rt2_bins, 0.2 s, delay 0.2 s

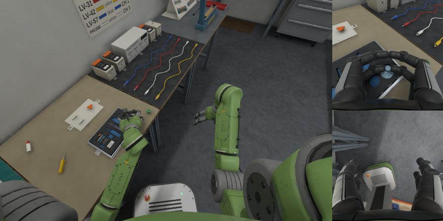R 430 -267 -3, 9 2 -100, -25 -97 -4, 126, tips 18 -74 147, 18 74 147, -18 74 147, -18 -74 147. L 493 141 39, 82 22 -53, 26 -97 0, 0, tips 18 8 130, 18 -5 130, -18 -12 131, -18 13 131. Base. Camera 101 -8 666, 54 -6 -84, -10 -99 0

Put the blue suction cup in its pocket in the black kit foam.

0 128 128 128 128 128 128 0 128 128 128 128 128 128 128 128 128 128 128 128 128 128 131 128 128 128 255 128 128 128 128 128 128 128 128 128 128 128 128 128 128 128
